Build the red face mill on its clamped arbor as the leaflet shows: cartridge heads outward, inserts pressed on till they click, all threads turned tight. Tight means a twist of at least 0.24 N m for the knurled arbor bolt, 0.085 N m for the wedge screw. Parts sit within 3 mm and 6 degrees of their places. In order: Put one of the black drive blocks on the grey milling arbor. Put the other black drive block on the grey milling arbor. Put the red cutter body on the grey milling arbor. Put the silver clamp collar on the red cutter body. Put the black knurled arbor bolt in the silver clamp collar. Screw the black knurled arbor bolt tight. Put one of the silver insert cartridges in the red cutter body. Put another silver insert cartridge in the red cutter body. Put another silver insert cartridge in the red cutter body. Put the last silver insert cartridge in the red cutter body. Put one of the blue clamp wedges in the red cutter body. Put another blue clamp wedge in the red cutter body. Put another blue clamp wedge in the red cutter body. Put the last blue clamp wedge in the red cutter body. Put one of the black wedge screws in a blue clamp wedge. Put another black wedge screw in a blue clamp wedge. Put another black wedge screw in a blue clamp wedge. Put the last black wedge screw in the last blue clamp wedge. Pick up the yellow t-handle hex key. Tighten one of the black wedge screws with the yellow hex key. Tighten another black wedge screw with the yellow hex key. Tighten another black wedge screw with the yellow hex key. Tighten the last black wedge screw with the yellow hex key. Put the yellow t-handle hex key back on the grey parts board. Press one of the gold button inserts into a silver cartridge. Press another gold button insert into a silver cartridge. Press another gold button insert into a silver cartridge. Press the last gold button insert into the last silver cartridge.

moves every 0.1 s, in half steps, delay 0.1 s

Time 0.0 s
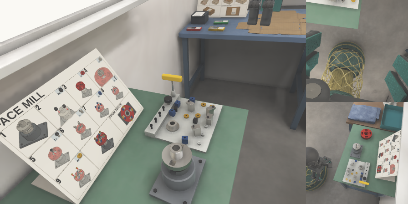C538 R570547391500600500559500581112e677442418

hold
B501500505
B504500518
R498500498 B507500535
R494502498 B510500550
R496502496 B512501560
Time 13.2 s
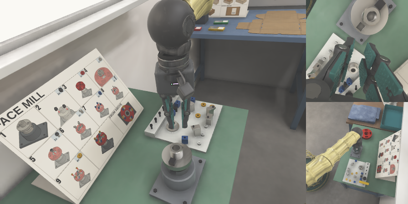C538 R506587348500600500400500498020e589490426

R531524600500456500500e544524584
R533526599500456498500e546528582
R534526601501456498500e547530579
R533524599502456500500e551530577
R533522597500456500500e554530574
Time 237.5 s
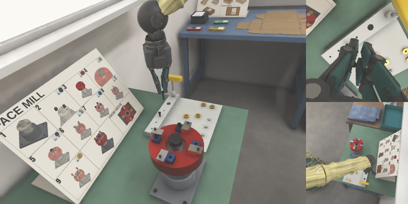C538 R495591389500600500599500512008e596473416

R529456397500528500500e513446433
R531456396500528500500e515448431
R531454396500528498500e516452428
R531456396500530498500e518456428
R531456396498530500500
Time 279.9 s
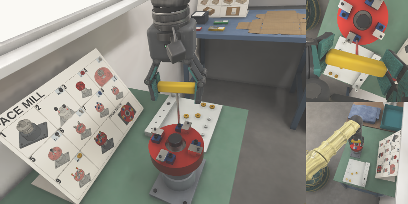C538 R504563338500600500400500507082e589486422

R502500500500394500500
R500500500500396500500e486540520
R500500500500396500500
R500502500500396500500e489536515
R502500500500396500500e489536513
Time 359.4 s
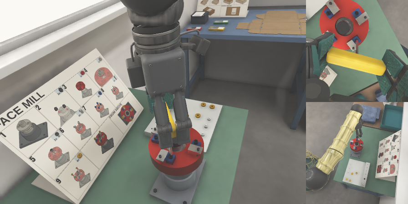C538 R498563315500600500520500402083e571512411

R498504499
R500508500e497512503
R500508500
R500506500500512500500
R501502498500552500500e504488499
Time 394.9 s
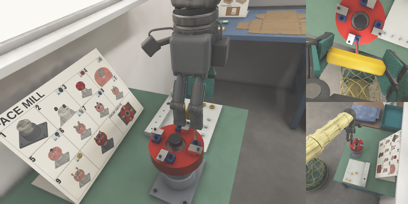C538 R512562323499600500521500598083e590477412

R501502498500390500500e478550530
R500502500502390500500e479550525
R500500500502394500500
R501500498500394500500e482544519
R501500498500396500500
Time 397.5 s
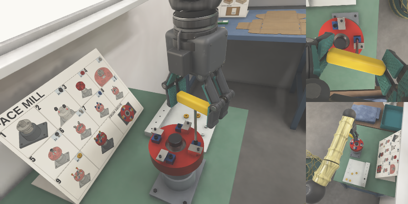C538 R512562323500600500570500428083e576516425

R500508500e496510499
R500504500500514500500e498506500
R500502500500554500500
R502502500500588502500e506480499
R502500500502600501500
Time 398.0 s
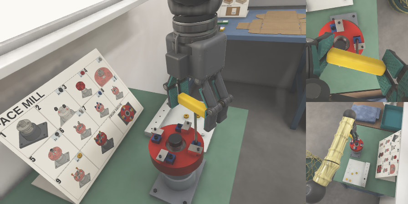C538 R512564323501600500547500412083e576515425

R500500500500600500500e507472496
R500500500500600500500e505476495
R500500500502600500500e507474494
R502500500502600501500e507474494
R502500500502602501500
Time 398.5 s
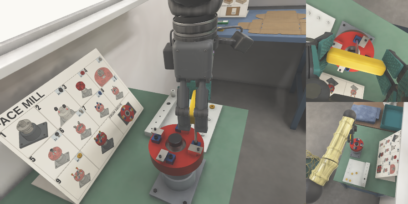C538 R512564323500600500446500416083e578508424

R500498500500604500500e510464491
R500498500500606500500e510468491
R500498500502606500500
R500498498502604500500e511462487
R500498498502606500500e509466488
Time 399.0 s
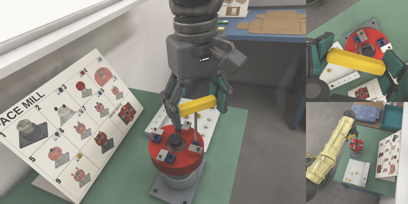C538 R512564323500600499401500490083e581499422

R500498500500604500500
R500498500500606500500e515460486
R500498500502604501500e512462483
R500498498502606500500
R500498500500606500500e515456478
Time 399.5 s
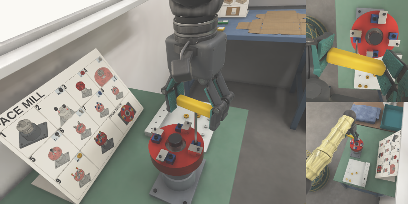C538 R512564323500600499438500578083e585488418

R500498500500604502500
R500496500500604502500e518456473
R500496500500608500500
R500496500500610500500e521452466
R500496500502610501500e520452462
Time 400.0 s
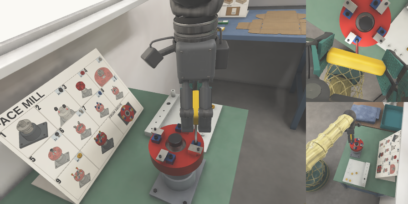C538 R512564323500600499535501594083e590476410

R500496500502610501500
R500496500500612500500e526446453
R500496500500606502500e524452451
R500496500502566501500
hold
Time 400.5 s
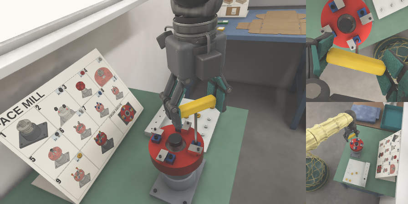C538 R512564323500600500598500519083e596464399

hold
hold
R500490502500492502500
R500482500500478502500
R500486500500442500500e490522529
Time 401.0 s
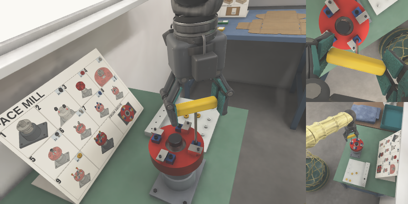C538 R512563323499600500597500523083e596464400

R500498500500406500500e476546547
R498504500502392500500
R500502500502390500500e475552541
R503500495500392500500
R501500498500392498500e477550534
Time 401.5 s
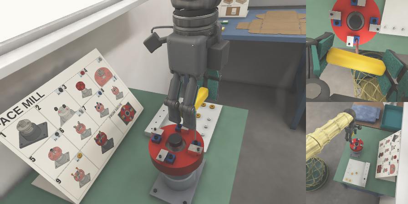C538 R512562323499600500533500594083e590476411

R500500500500390498500e476552530
R500502500500392500500e480550527
R501502498500392500500
R501500498500392500500e482544519
R500500498502394500500e482546519
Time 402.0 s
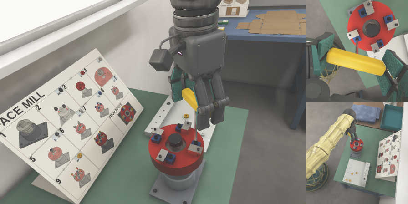C538 R512562323500600499443501582083e585489419

R500502500502394500500
R502500500500396500500e485538514
R501498498500396500500
R500502500500396500500e486538511
R500502500500398500500e486542511
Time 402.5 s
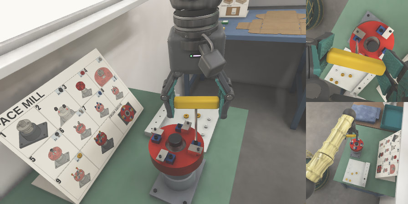C538 R512562323500600500400500496083e581500422

R502500500500398500500
R502500500502396500500e489532505
R502500500502396500500
R498502500500398498500e488532503
R500498500500398498500e491532506
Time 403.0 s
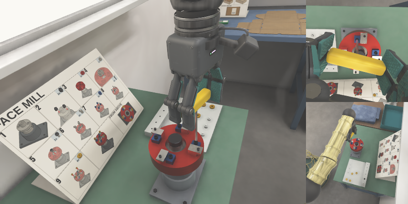C538 R512562323501600500457500410083e578509424

R500500500500398500500e491530504
R500500500500396500500e493528504
R500502500500396500500e492526502
R500500500500396500500e492526502
R500500500500410500500
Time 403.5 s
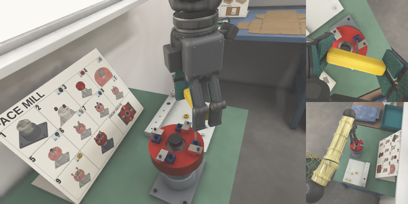C538 R512562323500600500552500414083e576517425

R500500500500448500500
hold
hold
hold
hold
R500500498
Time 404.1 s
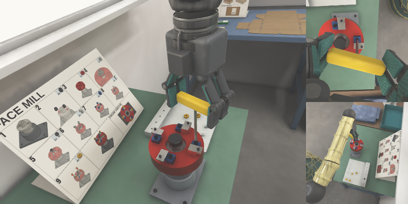C538 R512562324500600500570500428083e576517425

R500502498
R500506498
R500508500e498508500
R500506500e498508500
R500504500500530500500e500498500
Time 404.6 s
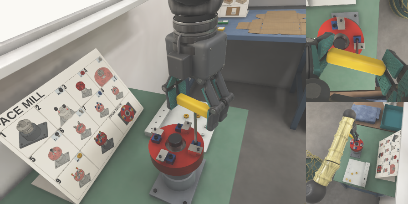C538 R512564323500600500568500426083e575519425

R500502500500572502500e504486499
R500502500500594502500
R500500500500598502500e508476500
R500498500500600500500e505478497
R500498500500602500500e507474496
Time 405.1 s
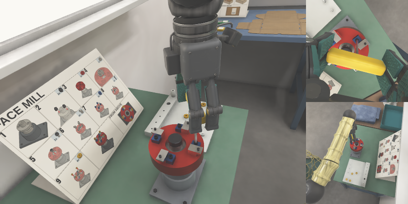C538 R512564323501600500494500400083e577513425

R502498500502602501500e507472496
R501498498502602501500
R500498500500602500500e509468494
R500498500500604500500e509472494
R500498500500606500500
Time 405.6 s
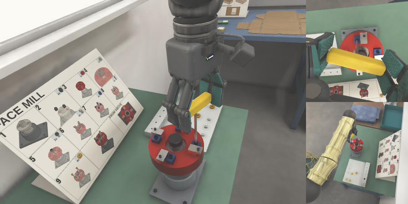C538 R512564323500600499409500459083e579506424

R500498498502604500500e510464489
R501498498502604500500
R500498498500604500500e511464487
R500498500500606502500e512466489
R500498500500606500500
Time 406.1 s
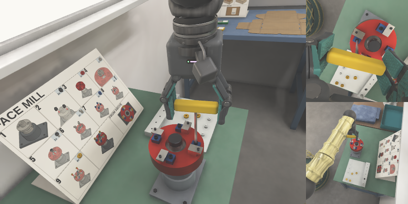C538 R512564323500600499416501555083e582496421

R500498500500606500500e514458482
R500498498502606500500e514460480
R500498498502606500500e515458478
R500496500500606500500e517456477
R500496500500604502500
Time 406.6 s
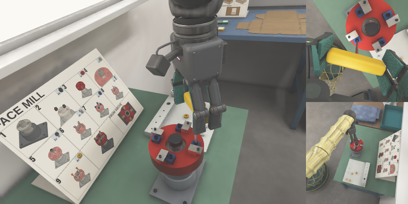C538 R512564323500600499502501600083e587484416

R500496500500608502500e520452471
R500496500500610500500
R500496500500610500500e520452464
R500496500502610501500e522452460
R500496500502612501500
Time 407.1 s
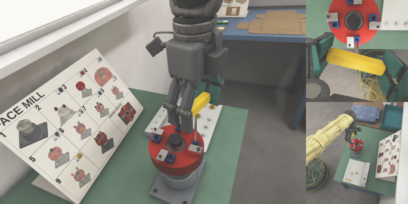C538 R512564323500600500582500557083e592471407

R500496500500592502500e522456460
R500496500500546502500
R500498502500512502500
hold
hold
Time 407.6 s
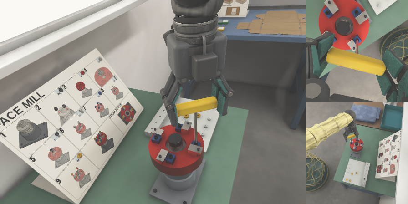C538 R512564323500600499598500518083e595466402

R498490500502492500500
R498484500502478500500
R500488498500442502500e491522525
R501498498500406500500e479542542
R500502500500392500500e475550543
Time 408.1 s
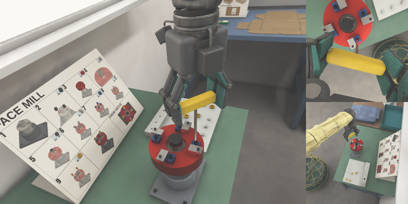C538 R512562323499600500582501557083e593470407

R500502500500390500500e477552540
R502500500502392500500
R501498498502390500500e478548530
R500500498500392498500
R500502500500392498500e479548525
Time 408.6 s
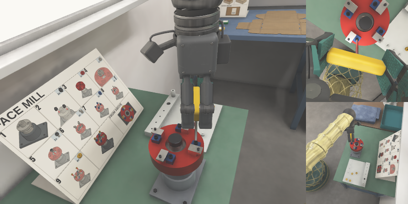C538 R512562323500600499482501598083e587484416

R501500498500392500500e483546523
R501500498500394500500e484544518
R500500500500398500500e485540516
R500502500500396500500e485540514
R502502500502396500500e486538511
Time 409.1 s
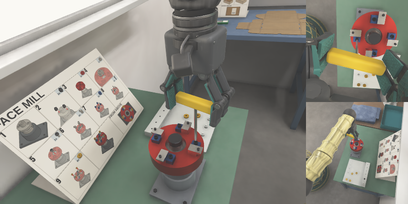C538 R512562323500600499411501546083e583495421

R501500498502396500500
R501500498500396500500e488534509
R502500500500396500500e486540511
R500502502500396500500
R500500500500398500500e491530506
